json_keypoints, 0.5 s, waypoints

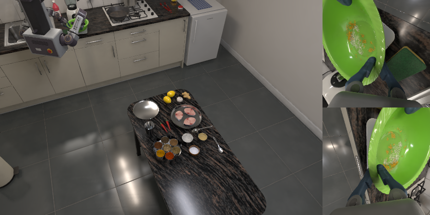R 503 -68 995, 35 35 -87, 61 62 50, 2. L 505 80 996, 36 -36 -86, -61 61 -51, 2. Base. Camera -1551 -1377 2305, 64 13 -76, 20 -98 1
{"right": {"points": [460.1, -109.4, 1098.8, 495.7, -74.6, 989.0, 509.3, -60.9, 1000.1]}, "left": {"points": [461.2, 122.7, 1099.6, 497.6, 86.5, 990.6, 511.4, 72.9, 1002.0]}, "base": [0.0, 0.0, 0.000]}

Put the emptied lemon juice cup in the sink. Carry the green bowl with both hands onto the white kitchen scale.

{"right": {"points": [460.3, -110.4, 1097.5, 486.6, -83.7, 980.5, 518.5, -51.9, 1006.5]}, "left": {"points": [461.7, 121.6, 1099.6, 487.9, 95.1, 982.6, 520.0, 63.5, 1008.6]}, "base": [0.0, -0.1, 0.000]}
